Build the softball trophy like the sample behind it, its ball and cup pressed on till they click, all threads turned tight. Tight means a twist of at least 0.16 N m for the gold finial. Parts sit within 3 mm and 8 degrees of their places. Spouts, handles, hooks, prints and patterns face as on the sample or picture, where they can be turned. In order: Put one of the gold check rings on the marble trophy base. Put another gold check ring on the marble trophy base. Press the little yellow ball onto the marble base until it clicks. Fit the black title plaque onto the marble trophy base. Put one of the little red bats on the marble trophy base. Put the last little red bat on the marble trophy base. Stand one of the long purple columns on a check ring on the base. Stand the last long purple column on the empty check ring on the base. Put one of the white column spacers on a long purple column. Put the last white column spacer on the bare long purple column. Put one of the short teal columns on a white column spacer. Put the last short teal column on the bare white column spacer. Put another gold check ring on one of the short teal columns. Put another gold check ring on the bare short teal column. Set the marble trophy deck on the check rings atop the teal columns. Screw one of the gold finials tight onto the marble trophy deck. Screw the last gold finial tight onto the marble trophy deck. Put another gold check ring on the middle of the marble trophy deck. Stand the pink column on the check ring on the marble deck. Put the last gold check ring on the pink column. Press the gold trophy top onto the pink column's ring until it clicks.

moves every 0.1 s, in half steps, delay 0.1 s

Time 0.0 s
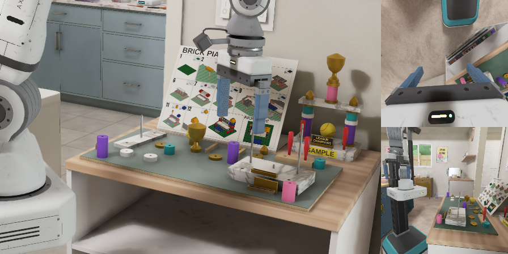C516 R529578536499600500451500587110e446477539

hold
B502500505
B508500516
B515500535
R502502504 B522501555
B529502574
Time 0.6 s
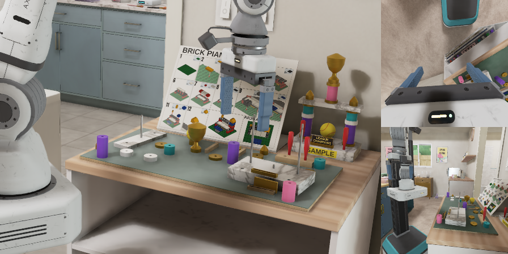C516 R532578542499600500449500586110e448477541

R500500503 B534503589
B536503598
R500500503 B535503603
B534506600
B531508589
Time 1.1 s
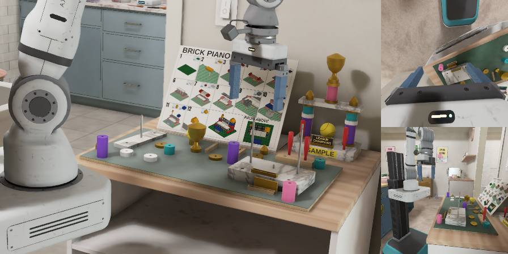C516 R541578580499600500430500571110e459477559

B522505573
B515509548
R500498497 B508513513
hold
R503498491
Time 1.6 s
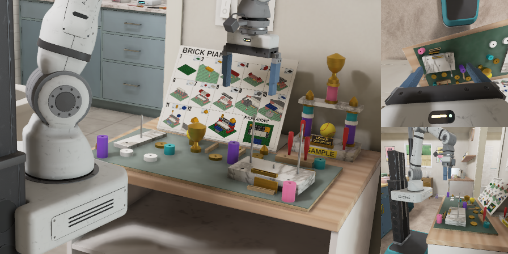C516 R540578607499600499418500558110e464477574

R500500497
hold
hold
hold
hold
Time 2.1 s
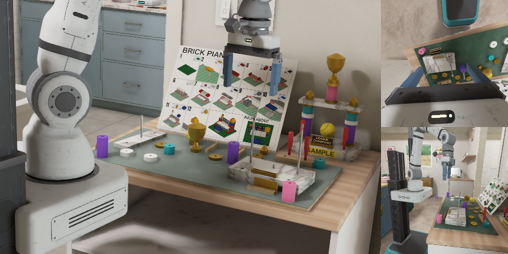C516 R540578607499600499418500558110e464477574

hold
hold
R495496506500500500460 B500500500
R486492517500500500460
R470498540499498501460
R452508559497498503460
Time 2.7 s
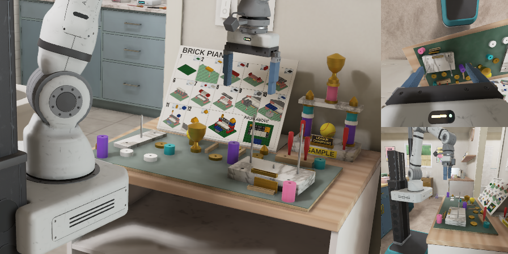C516 R540577609499600499418500558101e463477574

R440520575492496506460
R434530584487494507468
R432538584486492509500
R430540583486492512500
R432544581486492512500
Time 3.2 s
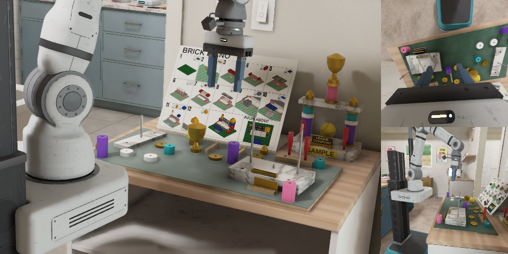C516 R525583626495599491416501554056e463478582

R434546581485492510500
R436550580485492510500
R436552580485492510500
R437556578485492510500
R437558575483492509500
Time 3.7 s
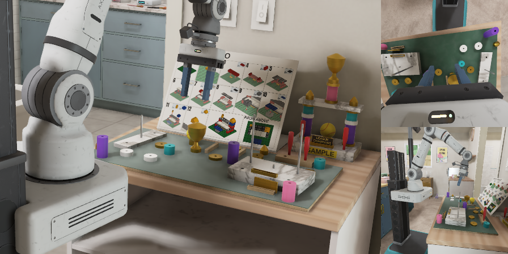C516 R508595647487596477412500548051e468485600

R440562572483492509500
R443568570483492509500
R448576564486492509500
R454580558489492506500
R466578542493496504500
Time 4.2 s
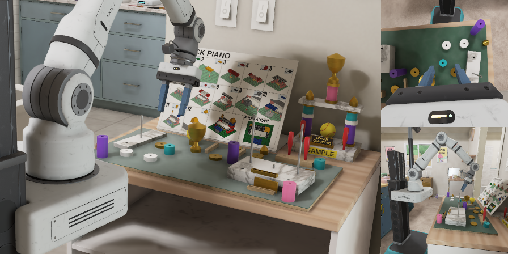C516 R494611665483591462409500542051e470499623

R477570528496498502500
R489550514499500501500
R495532506
R499516501
hold
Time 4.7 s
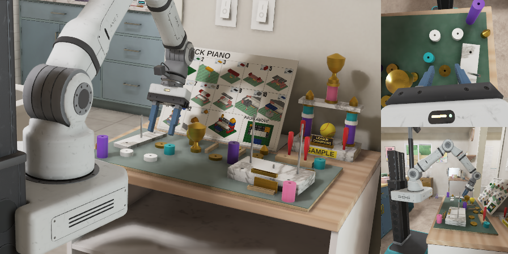C516 R488627672482588457408500540051e471511634

hold
hold
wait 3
R501508501
R503518503
R504528501
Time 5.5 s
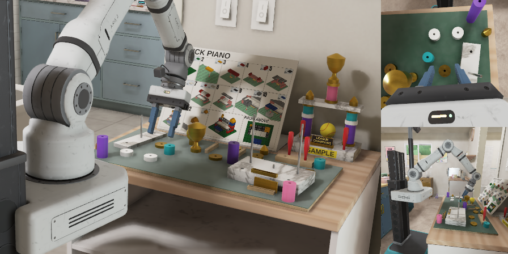C516 R488628672482589458408500540051e471511635

R503530500
R501526501
R500518500
R500508500
hold
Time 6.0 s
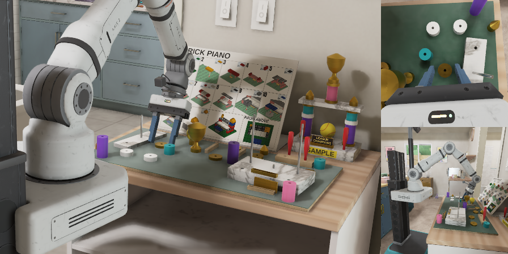C516 R489634672482589457408500540051e473515638

hold
R500500500500500500480
hold
hold
hold
hold
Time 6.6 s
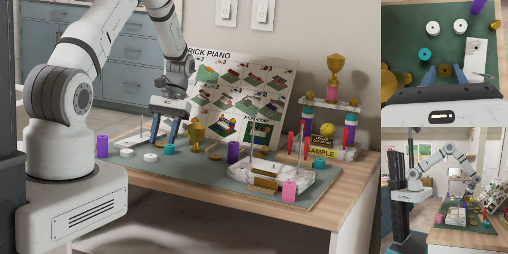C516 R489635672482589457408500540041e473515638

hold
hold
R500498500500500500496
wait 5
R500486500
R501470499
R510442493500498500500
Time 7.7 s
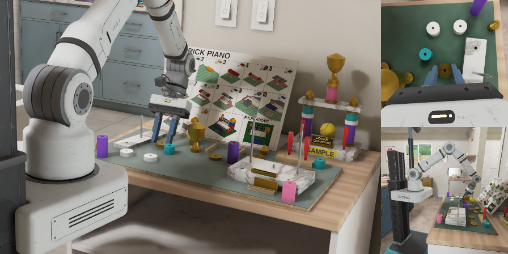C516 R489633672482589457408500540034e472515637

R521422484500496500500
R539410473500494500500
R553410465500490500500
R565416457500488500500
R572424453500488500500
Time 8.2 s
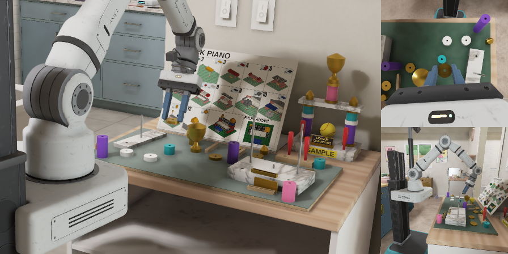C516 R498613667484589457406500535034e472504628

R578432447499488499500
R582438445499488499500
R585444445499488499500
R588448442500488500500
R590454442500488500500
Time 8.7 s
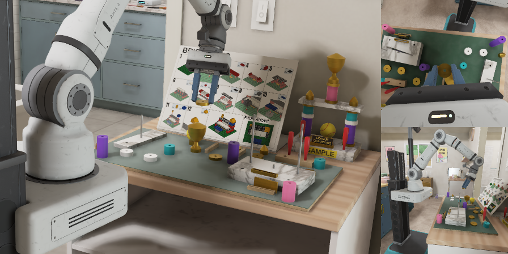C516 R518597653488589456403500525034e476497616

R590458439499488499500
R592466441499490499500
R589474444499490499500
R578486450
R560498460
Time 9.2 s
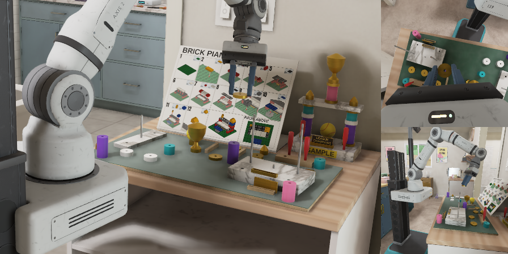C516 R540588638492589455401499516034e483495607

R538508475500498500500
R521514487
R507510496
hold
hold
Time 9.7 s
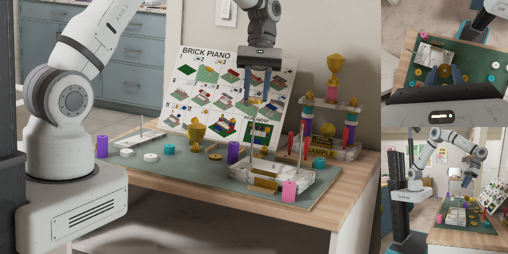C516 R547590633493589454401499515034e488497605

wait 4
R498502487
R498506473
R498510465
R498516468
R498520482
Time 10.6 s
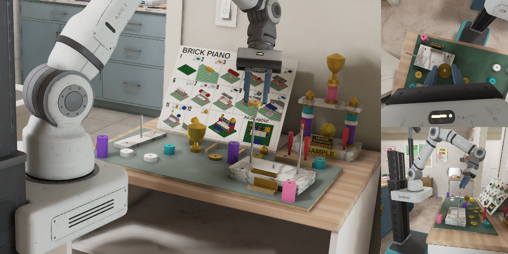C516 R547591629493589455401500515034e487495603

R498520493
R499518499
R500520500
R500522500
R500530500
